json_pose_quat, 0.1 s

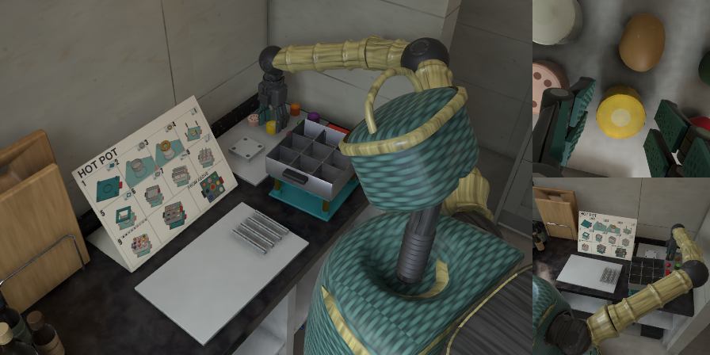R 894 -427 48, 0 0 -100, -98 -21 0, 58. Base. Camera -230 523 1121, 58 -47 -67, -64 -77 -1
{"arm": {"position": [0.894, -0.427, 0.048], "rotation": [0.001, -0.777, 0.630, 0.000], "gripper": 0.058}, "base": [0.000, 0.000, 0.000]}

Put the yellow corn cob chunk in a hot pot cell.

{"arm": {"position": [0.894, -0.427, 0.047], "rotation": [0.002, -0.779, 0.626, 0.001], "gripper": 0.018}}
